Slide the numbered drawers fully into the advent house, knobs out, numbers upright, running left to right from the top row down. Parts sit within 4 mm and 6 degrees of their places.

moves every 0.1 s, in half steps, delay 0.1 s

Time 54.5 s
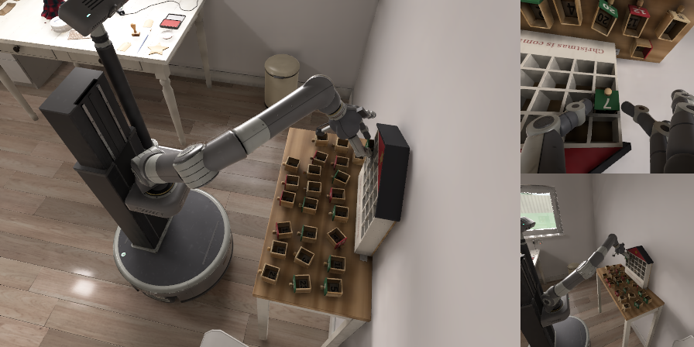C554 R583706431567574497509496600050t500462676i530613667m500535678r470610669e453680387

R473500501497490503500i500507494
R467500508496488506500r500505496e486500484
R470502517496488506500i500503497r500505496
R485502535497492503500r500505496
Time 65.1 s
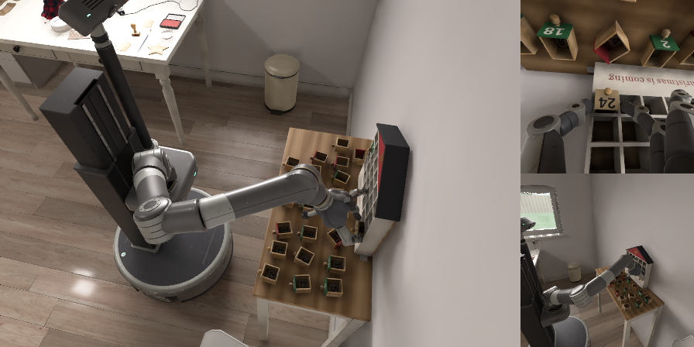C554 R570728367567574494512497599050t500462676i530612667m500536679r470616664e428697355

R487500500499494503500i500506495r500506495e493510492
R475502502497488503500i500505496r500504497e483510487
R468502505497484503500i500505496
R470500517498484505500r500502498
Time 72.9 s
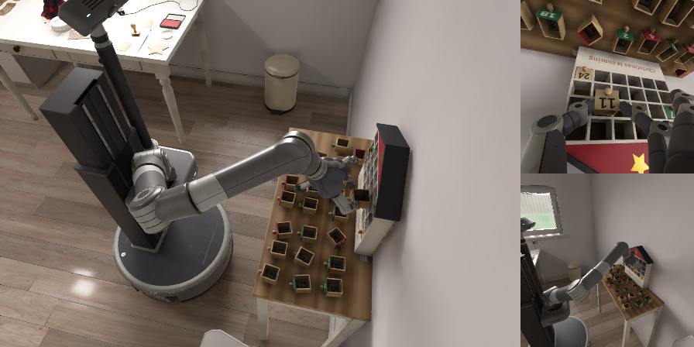C554 R563705381567574505498496600040t500467676i530609669m500530678r470609669e427690359

hold
R502500499500502500500m500494499
R508500497498502501500t500504499r500501499
R513500493i500501499m500495499r500502499
R516500490500502500500i500502499r500503498
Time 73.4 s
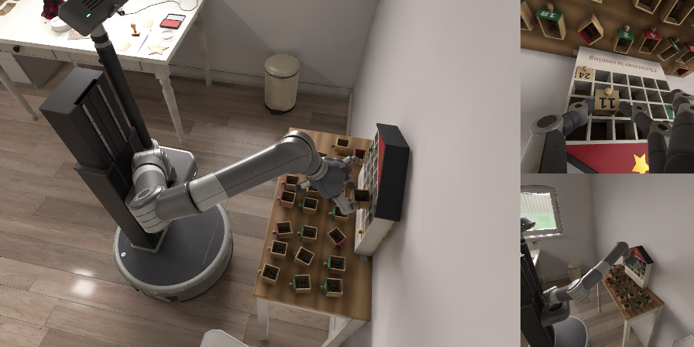C554 R564705381567574504499496600040t500467676i530609669m500531678r470608669e428690359

R520500495500508500500i500503498
R525500504500514500500t500503499r500502498
R525500504500516500500i500502499
R522502501500512500500i500502499m500495499r500502498
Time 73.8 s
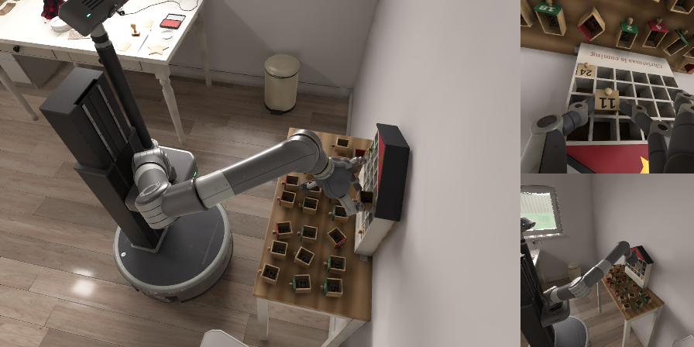C554 R568705380567575500504496600040t500467676i530611667m500531678r470611667e432689362

R516500498499508498500
R512500498
R506500500
hold
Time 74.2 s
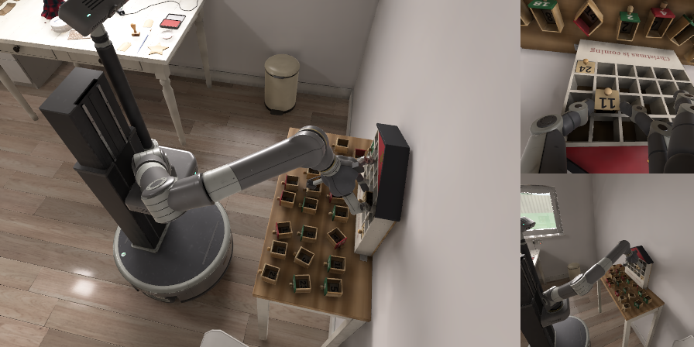C554 R572705380567574495511496599041t500467676i530614666m500531678r470613666e435687365

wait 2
Ri500501499r500501500
Rt500502499m500496499
Rt500501500i500501500m500499500
Rt500499500i500500501m500501500r500499500
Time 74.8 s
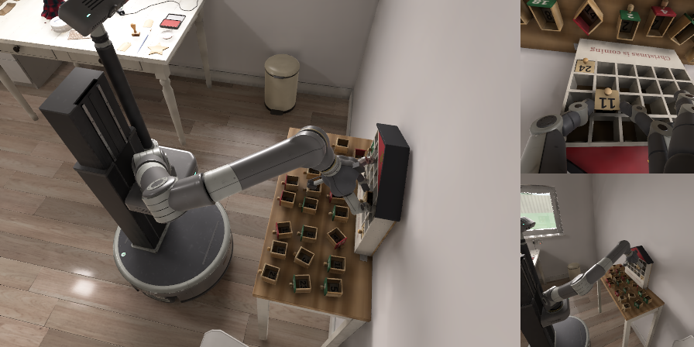C554 R572705380567574495511496599041t500466676i530614665m500531678r470614665e435687365

Rt500498500m500502500
Rt500496500m500503500r500499500
Rt500495500i500502498m500504500
Rt500497500i500505496m500504500r500503498
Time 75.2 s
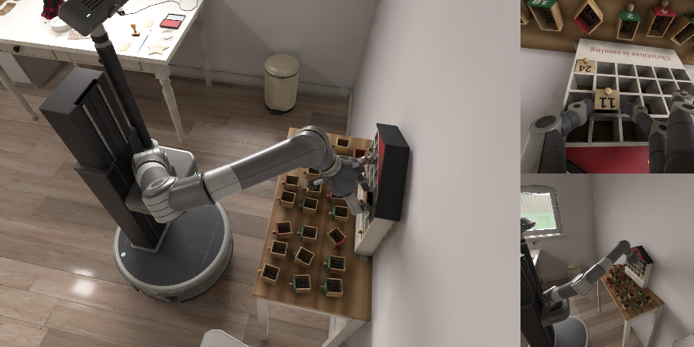C554 R572705380567574495511496599046t500464676i530612667m500533679r470613666e435687365

Ri500509492r500507495
R498500501i500509493r500508494
R485500501499494503500i500508493r500507494e495506493
R474502503497488503500i500508493m500500499r500506496
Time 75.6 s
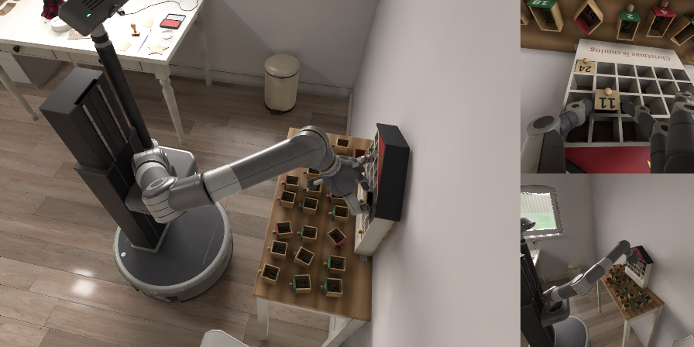C554 R572705380567574496510497599051t500462676i530617664m500537679r470619661e435687365

R469502507495486504500i500505496
R469502515496486506500
R483500536497490503500i500505496
R504500545i500503497
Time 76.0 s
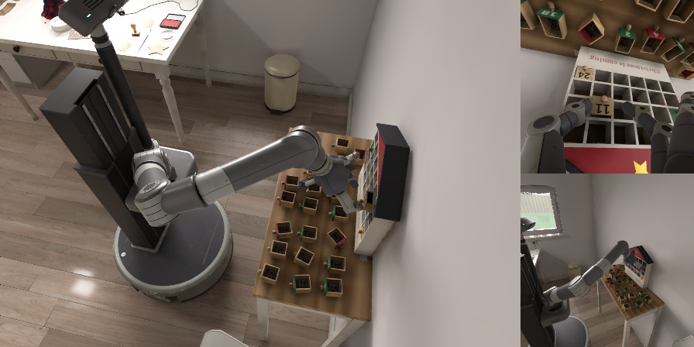C554 R565706383565576500500500600051t500462676i530622659m500536678r470624657e431688363

R521500535
R531502510i500502498e534506511
R532502495i500504496
R531504493
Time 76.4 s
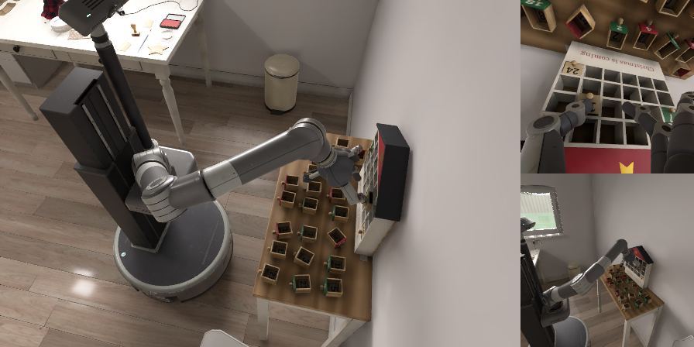C554 R570706388564576500499500600051t500462676i530622660m500536678r470624657e435687365

R518500496i500504496
R504500501
Ri500504496r500500499
R504500499500498500500i500503497
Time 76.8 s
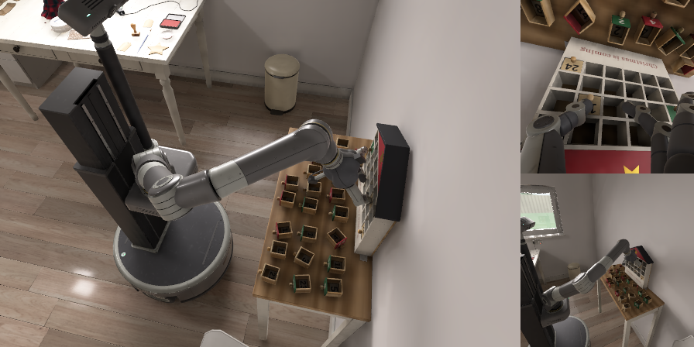C554 R573706388564577500500500600051t500462676i530622659m500536678r470624657e439688367

Rr500501499
Rt500499500
R501500502i500503497
R489500506
R477502513t500499500
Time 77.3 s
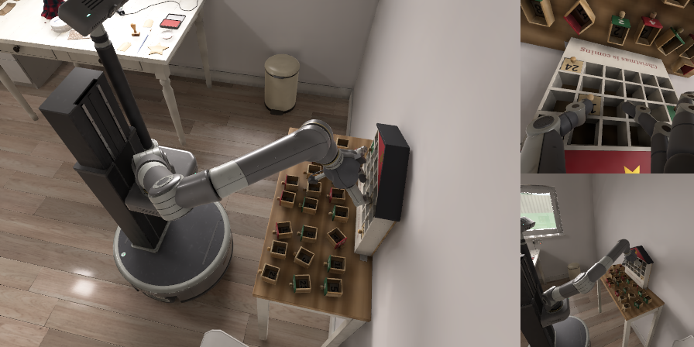C554 R573706388564577500500500600051t500462676i530621660m500536678r470625656e439688367

R476510528500500500500i500503497
R485520548502502499500e492500496
R494532572502504499500e506500504
R499540587500506500500i500503497e517496513
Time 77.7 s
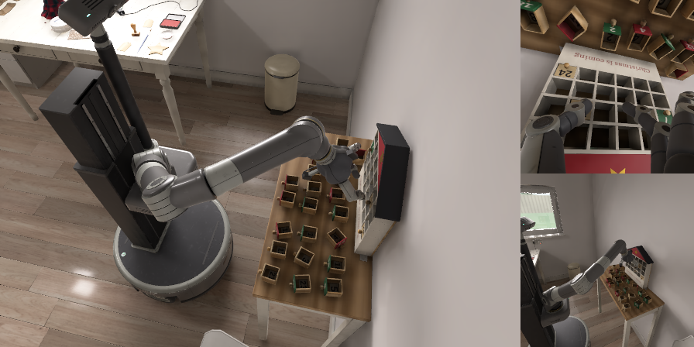C554 R569709394565576500500500600051t500462676i530620661m500536678r470625657e435687366

R502540595500506500500e525492521
R502542595503504501500i500503497e528494524
R500540596503504501500i500503497e531494527
R500540596502504499500i500503497e534494530
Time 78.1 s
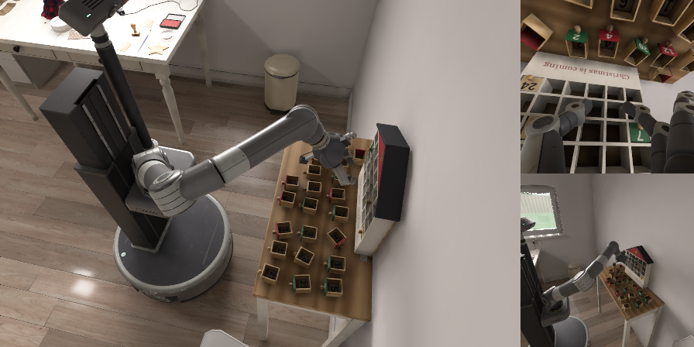C554 R569718415564577498504499600052t500461676i530618663m500536678r470625657e440686370

R502540595502504499500i500503497e536494534
R502542595502504499500e539496539
R501542597502504499500i500505496e543498542
R500542596500504500500i500506495e544500546
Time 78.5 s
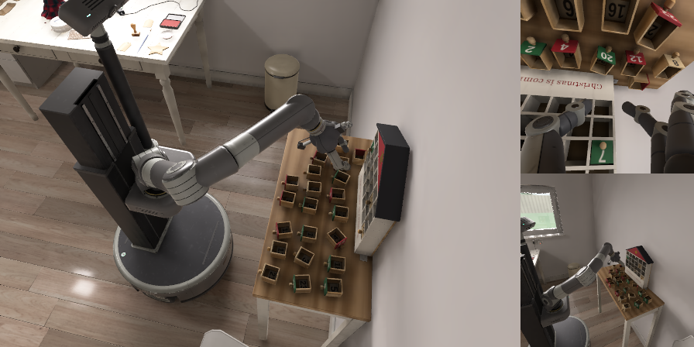C554 R570727436564576497508497600052t500461676i530616665m500536678r470625657e448684377

R501540593500504500500e545500550
R502540595502504499500i500505496e547504553
R501540593502504499500i500505496e546506556
R501538587502504499500i500505496e541508555
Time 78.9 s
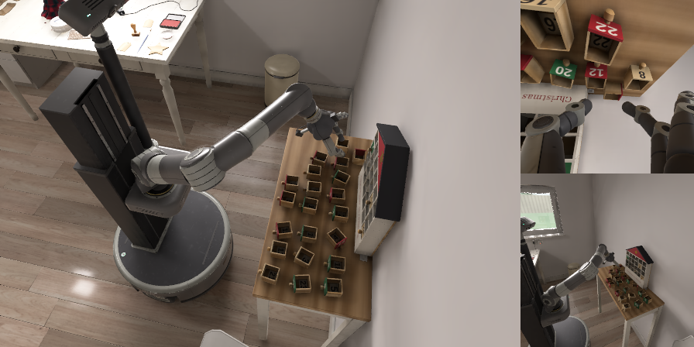C554 R570736457564576494512497599052t500461676i530619662m500536678r470625657e458684389

R500526564502504499500i500503497e530506542
R500516540
R500508517
hold
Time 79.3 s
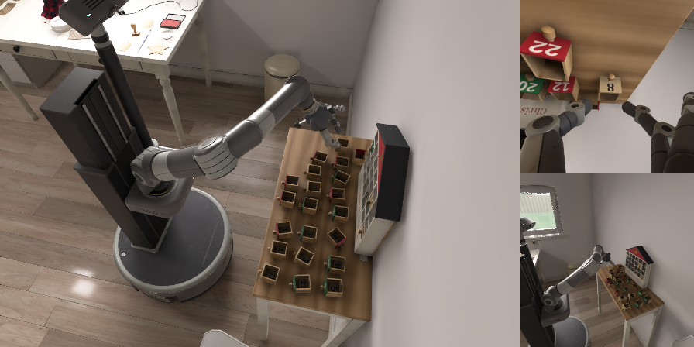C554 R570743472564576493515496599052t500461676i530624658m500536678r470625657e465685399

hold
hold
R503514501
R503528501
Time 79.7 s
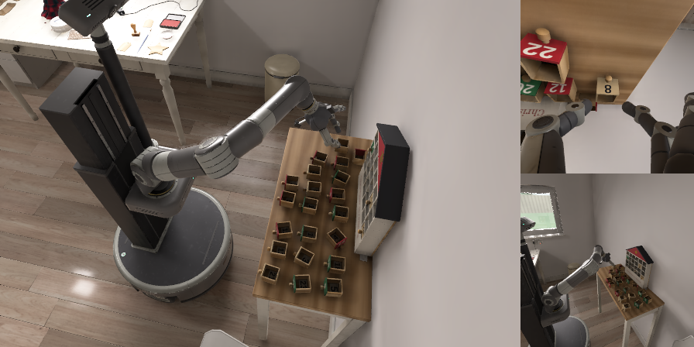C554 R570743473564576493515496599052t500461676i530624657m500536678r470625657e466686399

R503534501500498500500
R502530499t500504500m500496500
R499520498t500505500
Rm500496500
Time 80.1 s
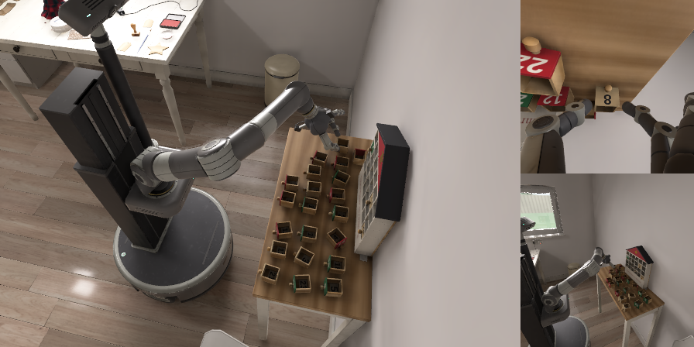C554 R571750473564576494514496599051t500462676i530624657m500536678r470625657e467688399

R500500500t500505500m500496500
R501500497t500505500m500496500
Rt500499500m500500501
Rt500502499i500498502m500495499r500497503
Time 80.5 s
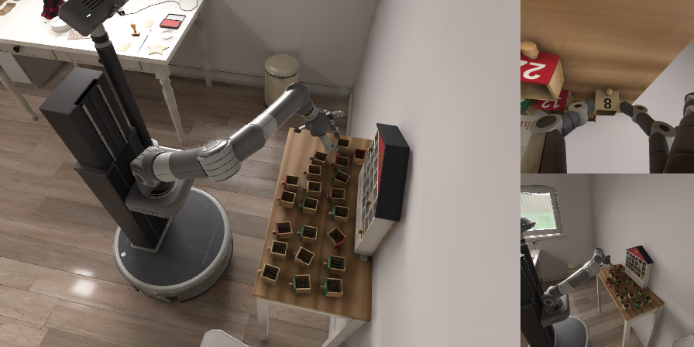C554 R571751473564576494514496599042t500467676i530624657m500532678r470625657e467688398

Ri500493506r500493506
R499500503t500504499m500494498r500493506
R499498503i500492506m500495499r500493506
R501484502i500493505r500493505e500500500
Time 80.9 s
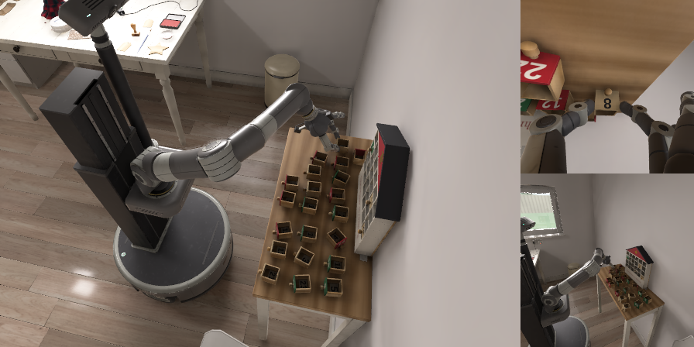C554 R571751473564576494514496599041t500467675i530619661m500531678r470620661e467688398

R500468500i500493505e496496499
R499450496i500493505r500498502e488484502
R500440487r500496502e482478498
R499440467500498500500e474480480
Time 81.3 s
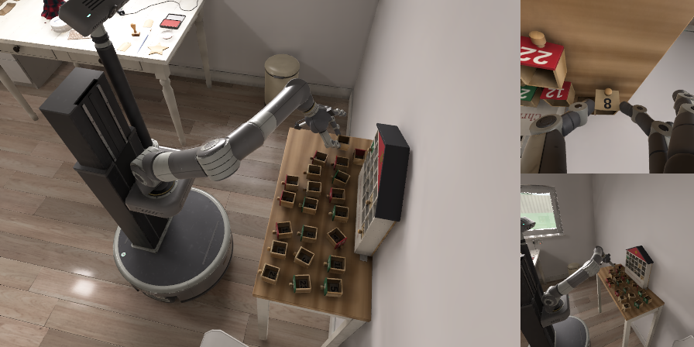C554 R571744473564576494514496599041t500467675i530611667m500531678r470613666e466687399

R496448442500494500500r500497502e464486460
R495448425499492498500r500498501e456490448
R494448419499492498500e453492445
R494448417499494498500e453494447
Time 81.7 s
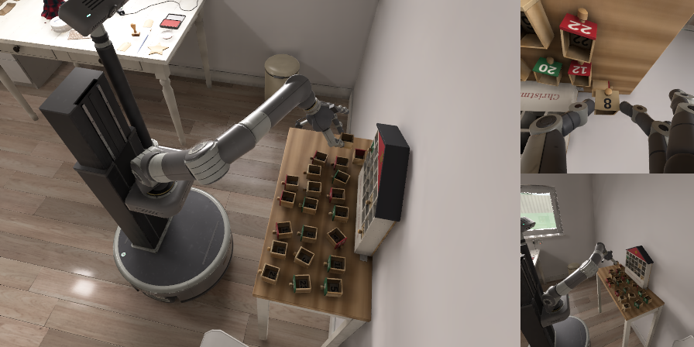C554 R570732461565576496510496599041t500467675i530609669m500531678r470610668e458683391

R494446417499494498500e455498450
R494446417499492498500
R496446417499492498500
R496446417499494498500
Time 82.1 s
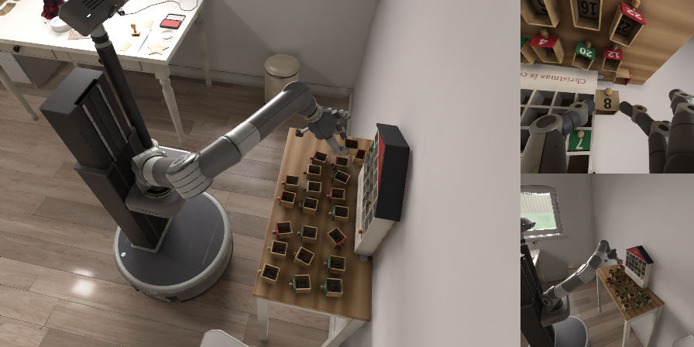C554 R568720443566575500504496600041t500467675i530609669m500531678r470608669e448682379

R494448419499494498500e466508463
R497454427499494498500
R503464437499496498500
R512478462499498498500
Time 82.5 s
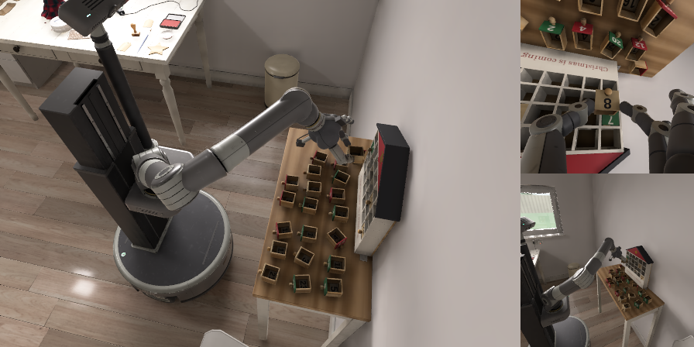C554 R567708425567574504498497600041t500467675i530608669m500531678r470608669e440683372

R519490481
R515498495500500500500
R504498499
hold
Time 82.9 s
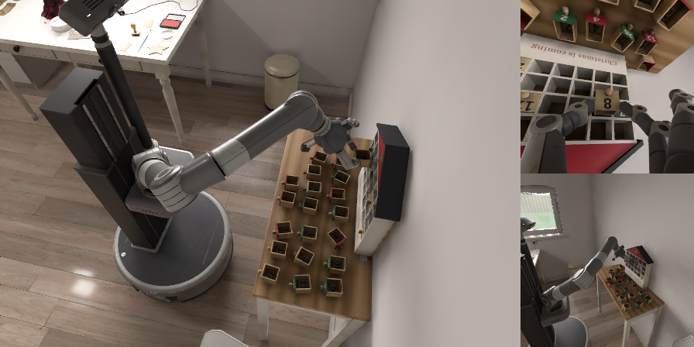C554 R570705419568573505497497600041t500467675i530608669m500531678r470608669e440684372

R500500500
hold
R501500502
R501500502
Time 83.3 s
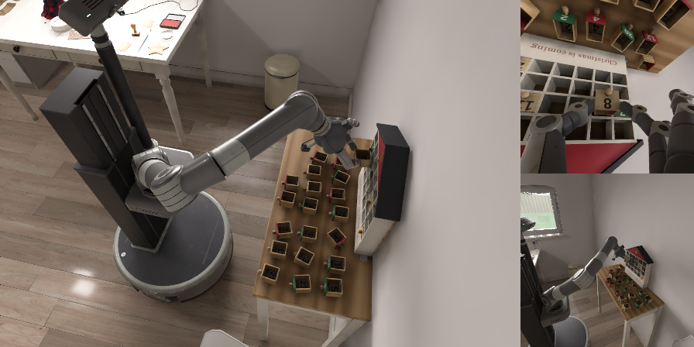C554 R570705419568573505497497600041t500467675i530608669m500531678r470608669e440684372

hold
hold
hold
R504500499
R508500497503500501500
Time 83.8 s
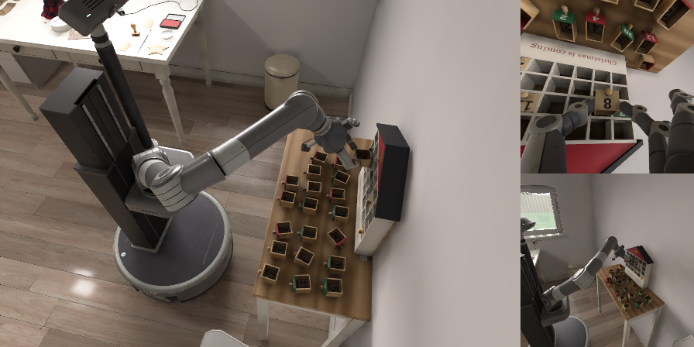C554 R570705419568573504497497600041t500467675i530608669m500531678r470608669e440684372

R512500492
R515500488500502500500
R520500495500508500500
R525500506500514500500
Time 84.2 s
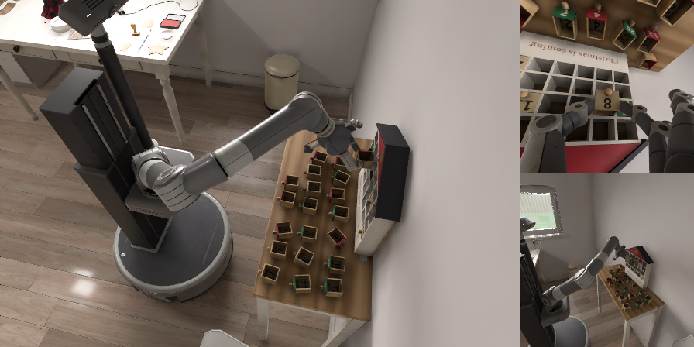C554 R573705418567574505498496600041t500467675i530608669m500531678r470608669e442684372

R531500504499516498500e527496527
R532502501499514498500
R521502499
R506498500
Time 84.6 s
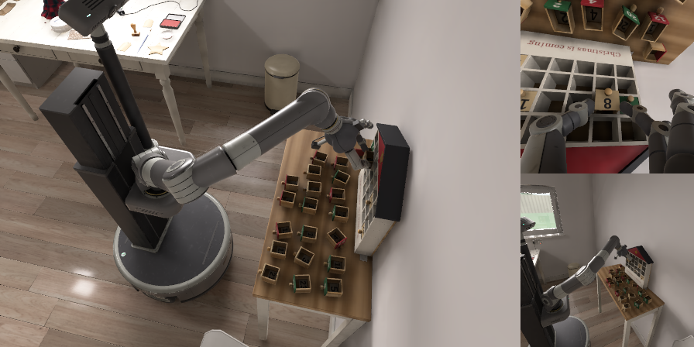C554 R580706418568574498508495600041t500467675i530608669m500531678r470608669e448683378

R500498500
hold
Rt500502500m500496499
Rt500501500m500499500
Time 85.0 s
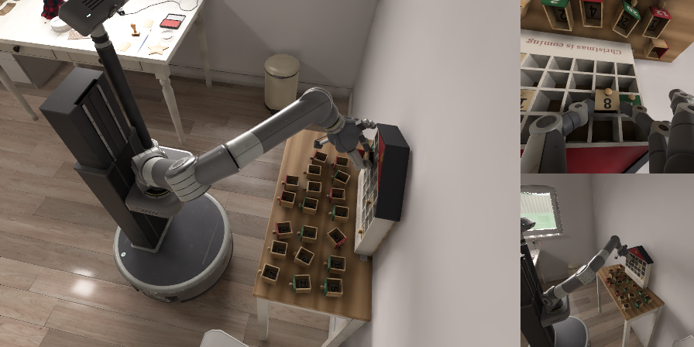C554 R581705418568573497509496599041t500467675i530608669m500531678r470608669e449683379

Rt500499500m500501500
Rt500498500m500502500
Rt500496500m500504500
hold
Ri500503498r500503498
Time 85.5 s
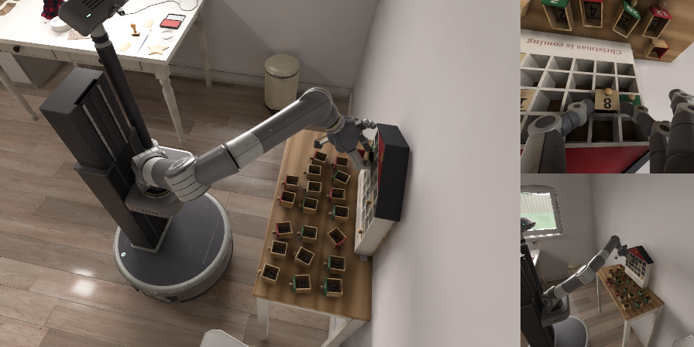C554 R580705418568573497509496599046t500464676i530608669m500534678r470608669e448683379

Ri500509493r500510494
R497500499t500499500i500512491r500512492
R487500498497496503500i500511491r500511492
R475500501496490506500i500508494r500506494
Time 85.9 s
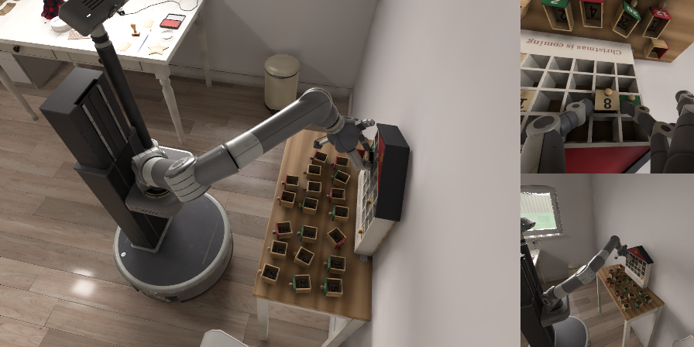C554 R580706418568573497509496600050t500463676i530618663m500536678r470619662e448683379

R467502510496488506500i500505496r500505496
R468502518496488506500r500504496
R483502536498492505500i500501499r500503497e505496507
R502500548499496503500r500505496e520498520
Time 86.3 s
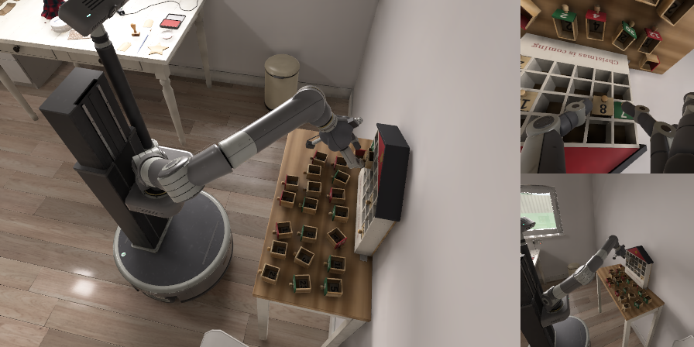C554 R573706421565576500500500600050t500462676i530624658m500536678r470621660e445682377

R521502535r500503497e526500525
R530500513e527506522
R533502497r500505496e526510514
R530502494r500503497
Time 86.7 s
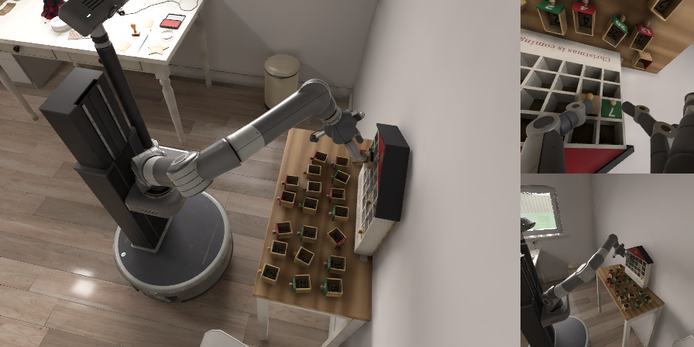C554 R578706427564577501499500600050t500462676i530624657m500536678r470620661e450682382

R518502496
Rr500504496
Rt500499500r500505496
hold
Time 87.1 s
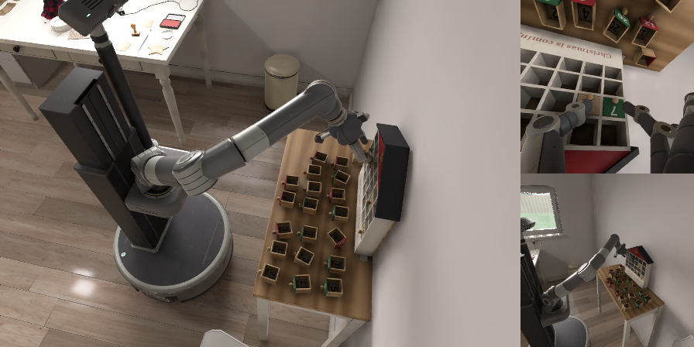C554 R581706426564577500499500600050t500462676i530624657m500536678r470620661e453683383

R500500500
R488500502
R472504506t500499501
R455520512501500497500
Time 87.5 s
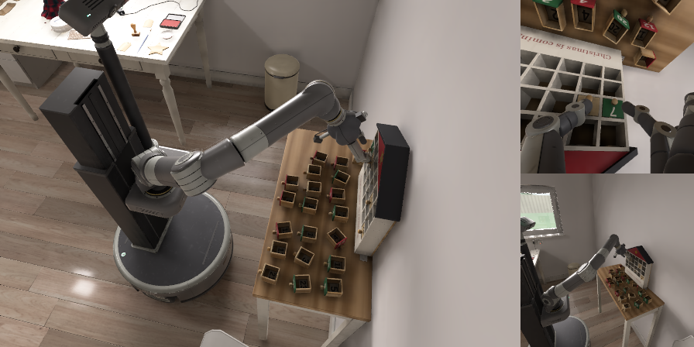C554 R579707427564577500499500600050t500462676i530624657m500536678r470625657e452683383

R442540516503502497500e459504455
R436556517506504498500t500501500e455512450
R432564518506504498500e455514452
R433566520505502496500
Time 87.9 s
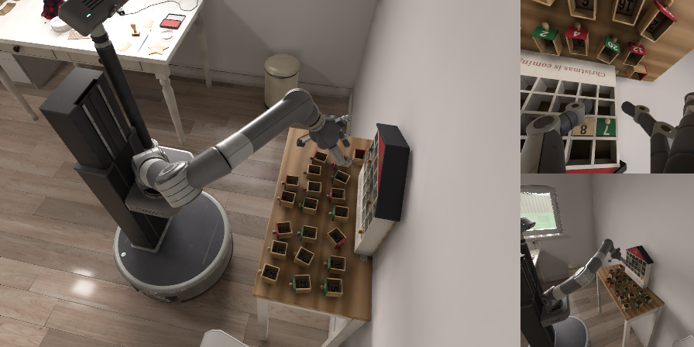C554 R566717430566575501502497600051t500461676i530624657m500536678r470625657e443683374

R432568522505502496500
R431568521506504498500
R433566522506504498500e470518468
R435564521505502496500
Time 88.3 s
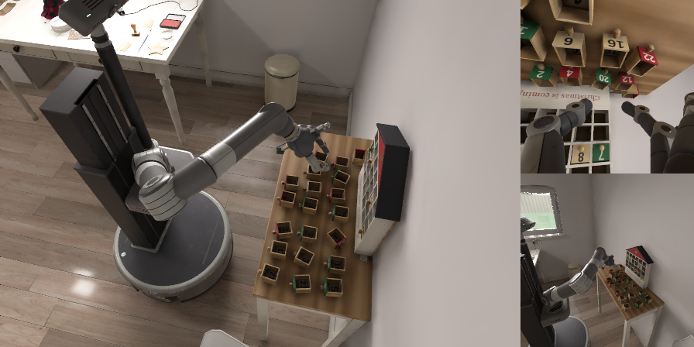C554 R551731435569572502504494600051t500462676i530624657m500536678r470625657e433685366

R439560520506502498500
R454544514504502499500
R474528509502502499500
R487514505
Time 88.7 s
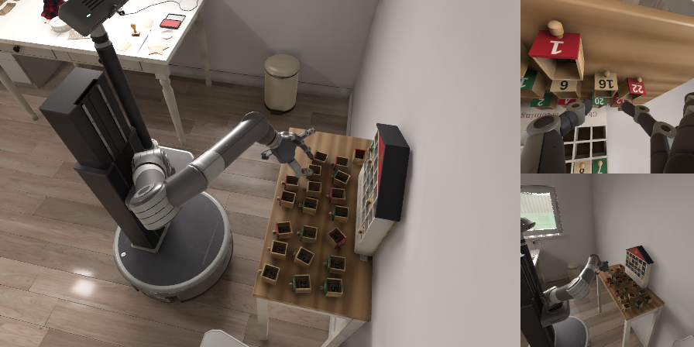C554 R539743439571570503506490599051t500462676i530624657m500536678r470625657e428689361

R496504501
hold
hold
hold
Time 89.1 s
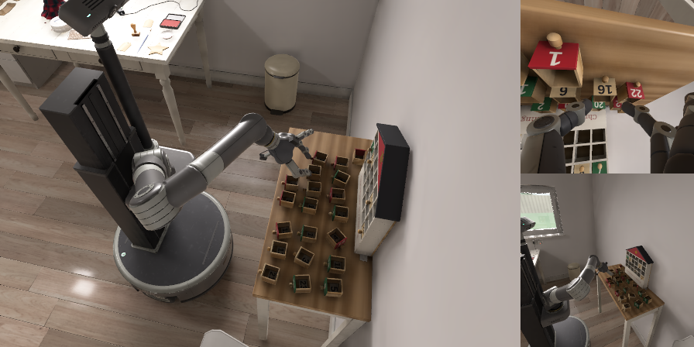C554 R539744439571570503506490599051t500462676i530624657m500536678r470625657e428689360

hold
hold
R499498498
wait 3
R504516499503500501500
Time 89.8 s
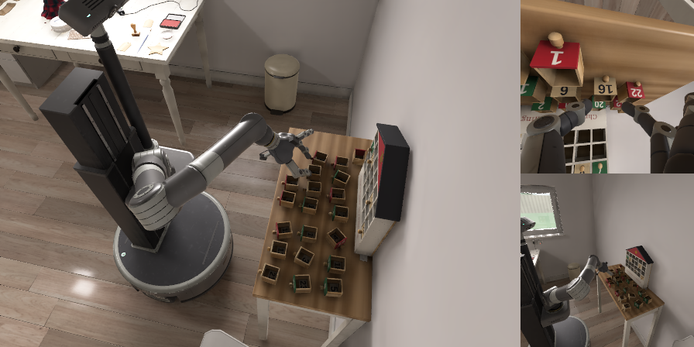C554 R538744439571570503506490599051t500462676i530624657m500536678r470625657e427689360

R505530496505498502500e510526486
R503534497505498502500e510528486
R502532499t500505500m500496500e507518491
R501520502t500506500m500495500
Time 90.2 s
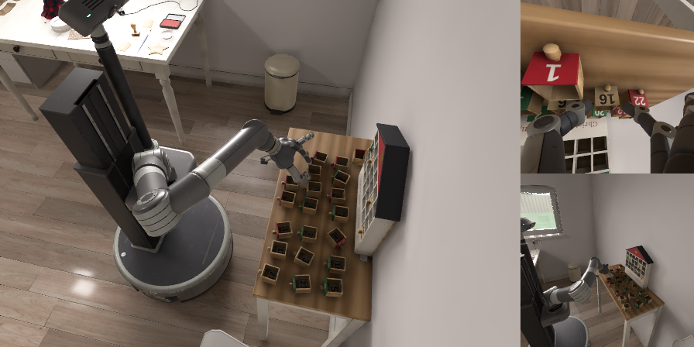C554 R539750438570571506505487599050t500462676i530624657m500536678r470625657e429693358

R500508500m500495500
Rt500506500m500495500
R500502500t500502499m500497499r500499501
Rt500503499i500495505m500494499r500496503
Ri500493506r500494505
